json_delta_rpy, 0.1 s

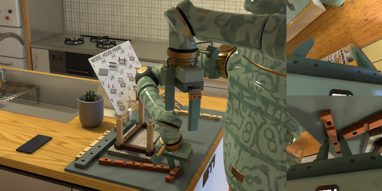R 237 -211 31, -32 -26 -91, 63 -77 0, 32. L 398 117 379, 0 0 -100, 0 100 0, 110. Base. Camera 771 872 732, -33 -88 -34, -94 35 1

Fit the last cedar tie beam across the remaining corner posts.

{"right": {"position": {"x": -0.3, "y": 0.1, "z": 0.3}, "grip": 0.00}}
